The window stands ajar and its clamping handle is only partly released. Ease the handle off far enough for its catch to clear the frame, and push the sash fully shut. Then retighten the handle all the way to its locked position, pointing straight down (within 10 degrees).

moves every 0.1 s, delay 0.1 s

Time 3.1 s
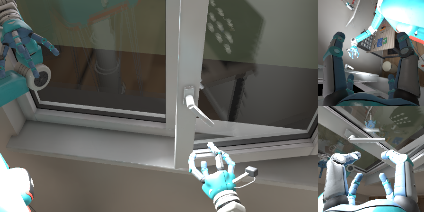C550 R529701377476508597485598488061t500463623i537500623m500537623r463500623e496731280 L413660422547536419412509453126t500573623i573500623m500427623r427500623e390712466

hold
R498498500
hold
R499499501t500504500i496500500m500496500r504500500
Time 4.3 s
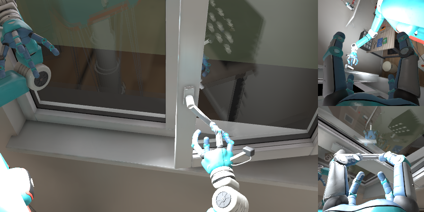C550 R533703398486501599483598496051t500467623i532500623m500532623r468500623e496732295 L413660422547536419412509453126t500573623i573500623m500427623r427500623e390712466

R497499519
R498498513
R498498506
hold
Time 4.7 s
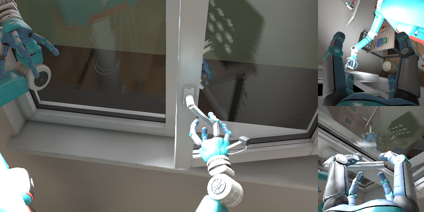C550 R532703406487500599483598497052t500467623i533500623m500533623r467500623e496731301 L413660422547536419412509453126t500573623i573500623m500427623r427500623e390712466

hold
hold
R501499498501500500500t500505500i496500500m500496500r504500500
R502499498501500499500
Rt500505500i496500500m500496500r504500500
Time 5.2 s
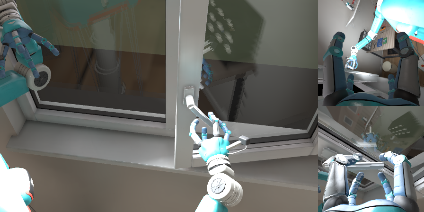C550 R532704406488500599483598498051t500468623i532500623m500532623r468500623e496731301 L413660422547536419412509453126t500573623i573500623m500427623r427500623e390712466

Rt500505500i496500500m500496500r504500500
Rt500505500i496500500m500496500r504500500
Rt500505500i496500500m500496500r504500500
Rt500505500i496500500m500496500r504500500
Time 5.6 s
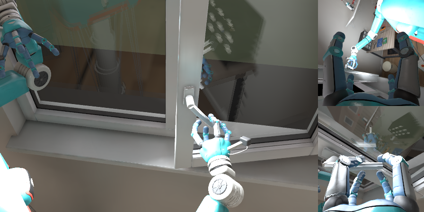C550 R533704405488500599483599498039t500475623i527500623m500527623r473500623e496731302 L413660422547536419412509453126t500573623i573500623m500427623r427500623e390712466

Rt500505500i496500500m500496500r504500500
Rt500505500i496500500m500496500r504500500
Rt500505500i496500500m500496500r504500500
Rt500500499i496500500m500496500r504500500
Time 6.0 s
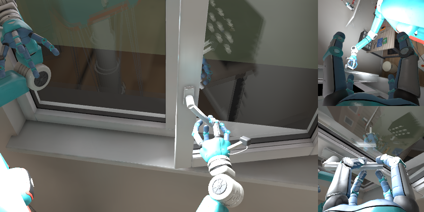C550 R533704405488500599483599498029t500481623i523500623m500523623r477500623e496731302 L413660422547536419412509453126t500573623i573500623m500427623r427500623e390712466

Rt500499499i496500500m500496500r504500500
Ri496500500m500495500r505500500
Ri495500500m500501500r499500500
Rt500506498i491500496m500491496r509500496
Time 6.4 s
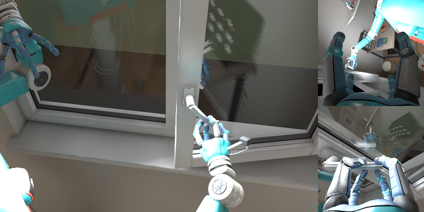C550 R533704405488500599483599498025t500480623i519500623m500519623r481500623e496731302 L413660422547536419412509453126t500573623i573500623m500427623r427500623e390712466

Rt500520489i473500482m500472482r528500482
Rt500524485i466500474m500465475r535500475
Rt500522485i466500472m500465473r535500473
Rt500520487i467500475m500467476r533500476
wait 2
R502495500501500497500
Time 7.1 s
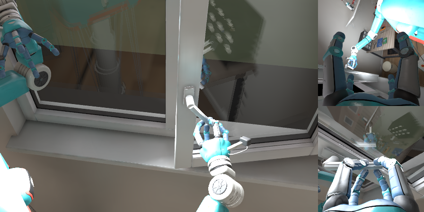C550 R533704405488500599483599498019t500485621i517500623m500517622r483500622e496731302 L413660422547536419412509453126t500573623i573500623m500427623r427500623e390712466

R506492500501500494500
R511487501502501490500t500522485i466500472m500465473r534500473
R515483500503501487500t500524482i464500468m500461467r538500468
R518479500504502483500t500527480i462500463m500458461r540500463
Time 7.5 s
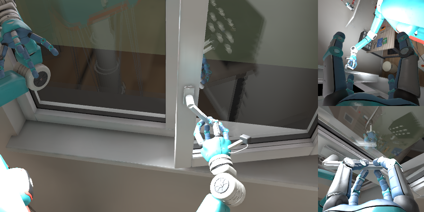C550 R533703406486501599489599497020t500485621i515500622m500519623r483500622e497730303 L413660422547536419412509453126t500573623i573500623m500427623r427500623e390712466

R518476499505503479500t500528478i461500461m500457459r541500460
R517474499505503478500
R516472499505502478500
R514471498506502478500
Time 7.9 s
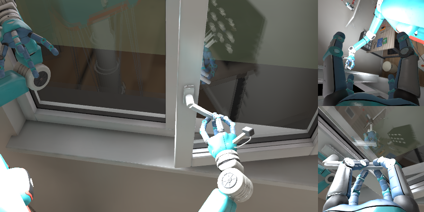C550 R538699407486502599514599500020t500485621i515500622m500519623r483500622e498725306 L413660422547536419412509453126t500573623i573500623m500427623r427500623e390712466

R512470498506502478500
R509469498506502478500
R507468498506501478500
R505468497506501478500
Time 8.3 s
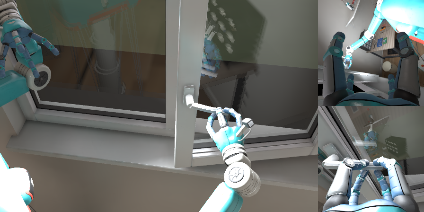C550 R541693407487503599542591503020t500485621i515500622m500519623r483500622e500720309 L413660422547536419412509453126t500573623i573500623m500427623r427500623e390712466

R503467498506501478500e502488508
R501468499506501479500
R498470501506501482500
R497476506505502491500
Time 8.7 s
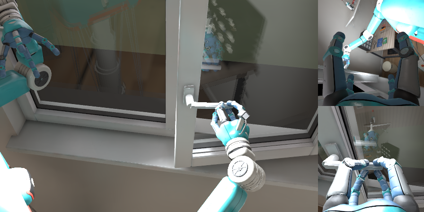C550 R543687407488503599566575506020t500485621i515500622m500519623r483500622e500716311 L414660422547536419412509453126t500573623i573500623m500427623r427500623e390712466

R496486511504504500500
R495492516504505504500
R494496520504506505500
R494497525503506504500
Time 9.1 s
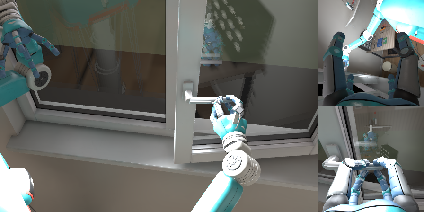C550 R542686412492502600567574504019t500486620i515500622m500518623r483500623e500717313 L413660422547536419412509453126t500573623i573500623m500427623r427500623e389712466

R495497528501507503500
R495497529501507503500
R496497527501507503500
R497499523501506503500
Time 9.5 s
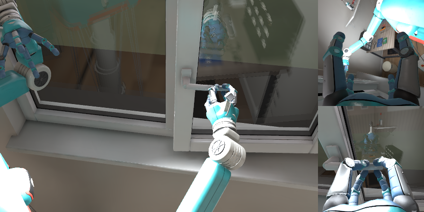C550 R540686423503500600566575498018t500486620i515500622m500518623r482500623e498716319 L413660422547536419412509453126t500573623i573500623m500427623r427500623e389712466

R498499519501505503500
R498499514500504503500
R498499511501503502500
R498499508501502502500
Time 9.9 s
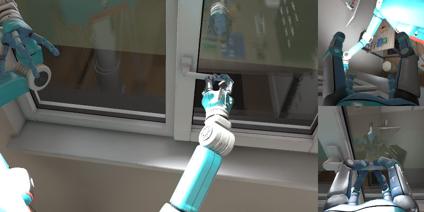C550 R540686433511500599566575493018t500486620i515500622m500518623r482500623e496714325 L413660422547536419412509453126t500573623i573500623m500427623r427500623e389712466

R498499506
R498499504500501503500
R498499504
R499499504501501502500
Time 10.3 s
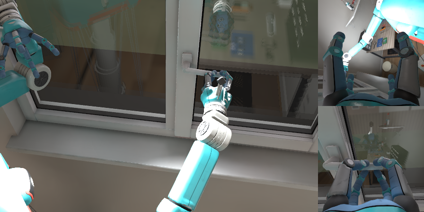C550 R540686436514500599565575491018t500486620i515500622m500518623r482500623e495713327 L413660422547536419412509453126t500573623i573500623m500427623r427500623e389712466

R499499506
hold
hold
hold
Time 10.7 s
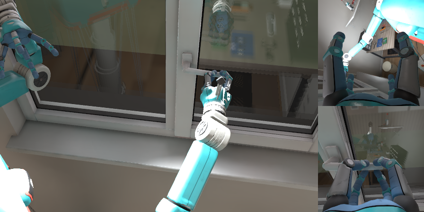C550 R540686436515499599565575491018t500486620i515500622m500518623r482500623e495713327 L413660421547536419412509453126t500573623i573500623m500427623r427500623e389712466

R498505505501500506500
R497511504502500510500 L499499502
R495517504502500513500
R493523504501499515500i459500459
R491527504500499519500
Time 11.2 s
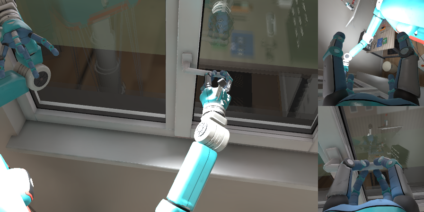C550 R540686436515497599560580493017t500486620i517500623m500516623r483500623e495715327 L413660422547536419412509453126t500573623i573500623m500427623r427500623e389712466

R489529505500499522500e493519501
R487529505501498523500
R484528506501498523500
R482526506500498522500
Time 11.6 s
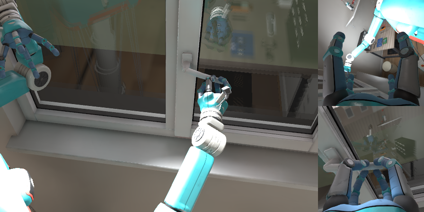C550 R538693436516496599535594498017t500486620i517500623m500516623r483500623e492721327 L414660422547536419412509453126t500573623i573500623m500427623r427500623e389712466

R481525506500498522500
R479524507501498522500
R477522507501498522500
R475520507501497522500
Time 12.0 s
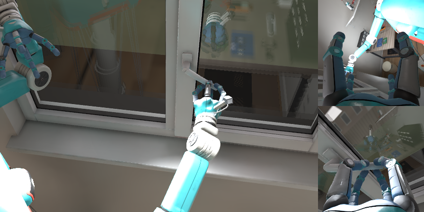C550 R536698436517497599511599502017t500486620i517500623m500516623r483500623e491725326 L414660422547536419412509453126t500573623i573500623m500427623r427500623e389712466

R474519508501497522500
R472517508501497521500
R471515508501497521500
R470513509501497521500
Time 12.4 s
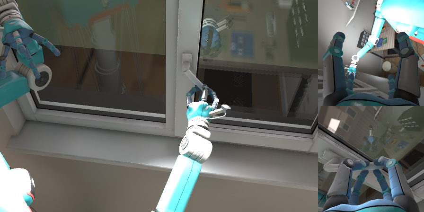C550 R531703437517497599483598506017t500486620i517500623m500516622r483500623e488731326 L414660421547536419412509453126t500573623i573500623m500427623r427500623e389712466

R469511509502497521500
R468509509502497521500
R467507509502497521500
R467504509502497521500
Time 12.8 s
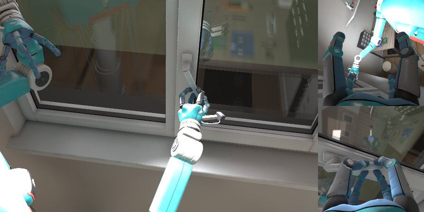C550 R524706438517498598453588510017t500486620i517500623m500516622r483500623e482738328 L414660422546536419412509453126t500573623i573500623m500427623r427500623e389712466

R467502509502497520500
R468500509502497519500
R469498509502497517500
R471497509502497514500
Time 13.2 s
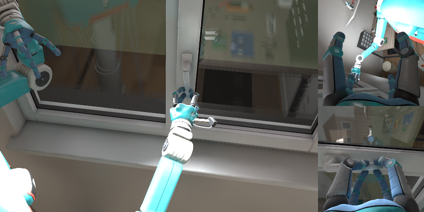C550 R519707439517499598434574512017t500486620i517500623m500516622r483500623e477741330 L414660422546536419412509453126t500573623i573500623m500427623r427500623e389712466

R474496508502497511500
R481497507501496505500
R486498506500496500500
R492498504499496497500
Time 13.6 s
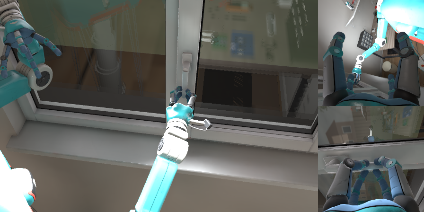C550 R517707439517499598426566514016t500486620i517500623m500515622r483500623e475743332 L415660422546536419412508453126t500573623i573500623m500427623r427500623e390712466

R497499502498497494500
R498499502498498495500
R498499502
hold
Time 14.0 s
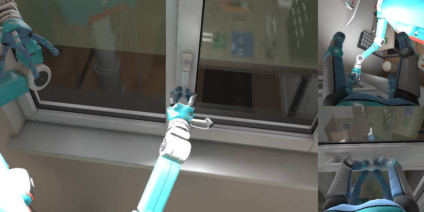C550 R517707439515499599428569512017t500486620i517500623m500516623r483500622e477741331 L413660422547536419412509453126t500573623i573500623m500427623r427500623e389712466

hold
R498500501t500522484i463500467m500464468r537500468
Rt500497501i489500493m500490494r511500494
R497500500t500462506i533500504m500534504r467500504
R497500499t500453504i549500501m500550501r451500501
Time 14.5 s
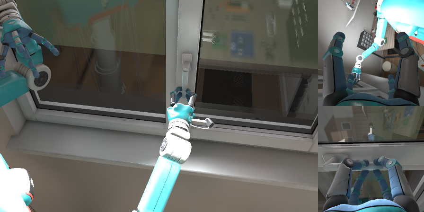C550 R517707439515499599429569512019t500484621i517500623m500516622r483500622e477741331 L413660422547536419412509453126t500573623i573500623m500427623r427500623e389712466

R498501498t500454499i555500497m500554498r446500498
R499501495t500476496i530500495m500530496r470500496
R499500489t500491498i510500497m500510497r490500497
R497499484e497509492
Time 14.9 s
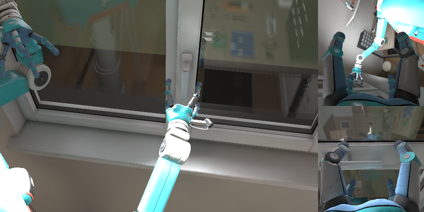C550 R516708438514499599430570511120t500434623i568500623m500567623r433500623e477742330 L413660422547536419412509453126t500573623i573500623m500427623r427500623e390712466

R495499476t500501500i498500500
R494499468
R494499460i499500500
R493498456
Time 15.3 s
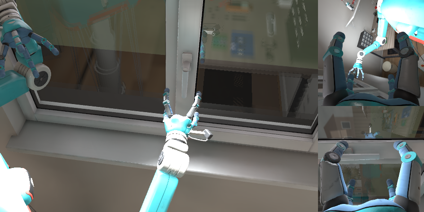C550 R515708426514500599430570511119t500434623i566500623m500566623r434500623e476748323 L413660422547536419412509453126t500573623i573500623m500427623r427500623e389712466

R492498455
R492499457
R493499465
R495498474
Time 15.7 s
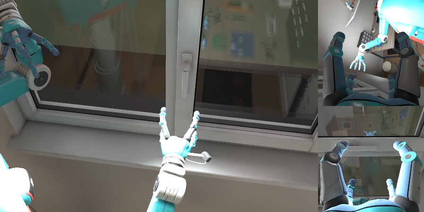C550 R512708407514500599430570511119t500434623i566500623m500566623r434500623e475755310 L413660422547536419412509453126t500573623i573500623m500427623r427500623e389712466

R497498487
R499499496
hold
hold
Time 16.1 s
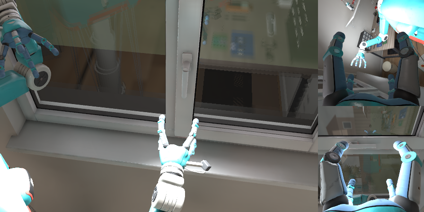C550 R511708403514500599430570510119t500434623i566500623m500566623r434500623e474757305 L413660422547536419412509453126t500573623i573500623m500427623r427500623e389712466

hold
hold
hold
hold
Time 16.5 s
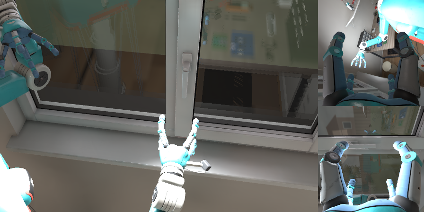C550 R511708403514500599430571510119t500434623i566500623m500566623r434500623e474757305 L413660422547536419412509453126t500573623i573500623m500427623r427500623e389712466

hold
hold
hold
hold
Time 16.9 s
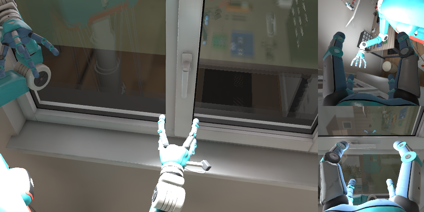C550 R511708403514500599430571510119t500434623i566500623m500566623r434500623e474757305 L413660422547536419412509453126t500573623i573500623m500427623r427500623e389712466

done
